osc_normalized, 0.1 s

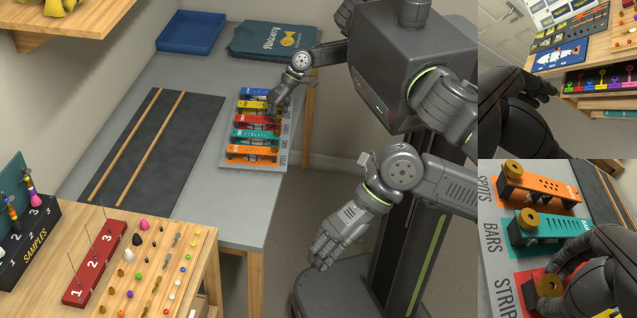R 207 -392 885, 0 1 -100, 95 32 0, 22, tips 11 21 105, 20 56 105, 6 56 106, -9 36 47, -18 35 43. L 380 390 1194, 0 0 -100, -99 -17 0, 81, tips 13 10 103, 18 -89 104, 3 -90 105, -11 -90 102, -24 -88 86. Base. Camera 698 927 1963, -19 -72 -67, -96 27 -2

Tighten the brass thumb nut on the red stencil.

[0.000, 0.000, 0.000, 0.000, 0.000, 0.000, 0.17, 0.005, -0.039, -0.006, -0.001, 0.036, 0.000, 0.000, 0.043, -0.005, 0.001, -0.014, 0.014, -0.002, 0.000, 0.006, 0.000, 0.000, 0.000, 0.000, 0.000, 0.000, -1.00, 0.000, 0.000, 0.000, 0.000, 0.000, 0.000, 0.000, 0.000, 0.000, 0.000, 0.000, 0.000, 0.000, 0.000, 0.000, 0.000, 0.000, 0.000]
